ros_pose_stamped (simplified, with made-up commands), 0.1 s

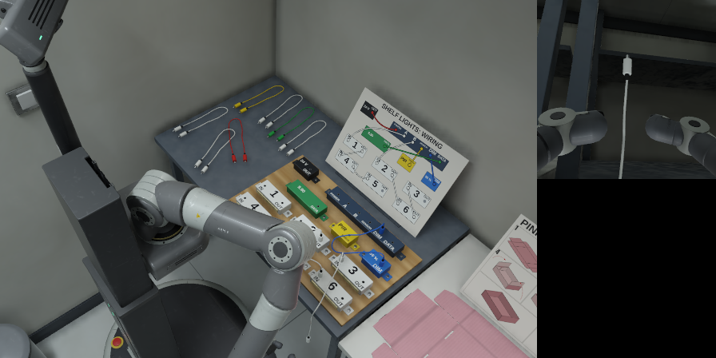R 184 -397 708, 75 10 -65, -13 99 0, 30, tips 0 -28 158, 30 125 157, 0 26 160, -30 124 157. Base. Camera -218 -824 2187, 40 51 -76, 78 -62 0
pose: {position: {x: 0.1836, y: -0.3966, z: 0.7078}, orientation: {x: -0.059, y: 0.907, z: 0.028, w: 0.416}}
gripper: {position: 0.0303}
thumb: {thumb_x: 0.0000, thumb_y: -0.0278, thumb_z: 0.1576}
index: {index_x: 0.0303, index_y: 0.1248, index_z: 0.1568}
middle: {middle_x: 0.0000, middle_y: 0.0258, middle_z: 0.1603}
ring: {ring_x: -0.0303, ring_y: 0.1245, ring_z: 0.1573}
base: {forward: 0.0000, left: 0.0000, turn_left: 0.000}

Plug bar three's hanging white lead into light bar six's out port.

pose: {position: {x: 0.1836, y: -0.3967, z: 0.6996}, orientation: {x: -0.058, y: 0.909, z: 0.025, w: 0.412}}
gripper: {position: 0.0299}
thumb: {thumb_x: 0.0000, thumb_y: -0.0279, thumb_z: 0.1575}
index: {index_x: 0.0303, index_y: 0.1255, index_z: 0.1559}
middle: {middle_x: 0.0000, middle_y: 0.0259, middle_z: 0.1602}
